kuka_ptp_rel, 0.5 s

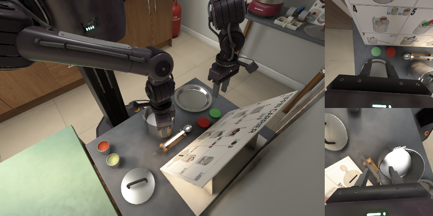R joints 103 14 -120 87 -64 14 108, 505 -55 93, 0 0 -100, -82 57 0, 57. L joints 113 29 -126 84 -62 17 -45, 587 192 157, 12 -2 -99, -17 -98 0, 39. Torso joints 735. Camera 734 -273 612, -44 43 -78, 72 69 -3

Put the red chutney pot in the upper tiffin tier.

R: PTP_REL {A1 5.39, A2 2.44, A3 2.26, A4 3.79, A5 -3.60, A6 3.40, A7 -4.39}
L: PTP_REL {A1 0.04, A2 0.04, A3 0.02, A4 0.10, A5 -0.02, A6 -0.04, A7 0.05}
